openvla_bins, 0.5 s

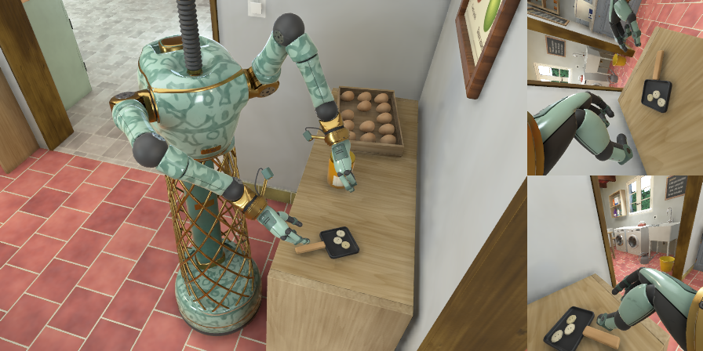R 94 138 940, 77 30 56, 26 65 -71, 26, tips 13 13 105, 13 65 106, 5 37 62. L 229 20 998, 50 66 57, 5 -67 74, 21, tips 13 -16 90, 14 -63 91, 5 -37 62. Camera 841, 0 -74 -68

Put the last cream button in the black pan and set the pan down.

done
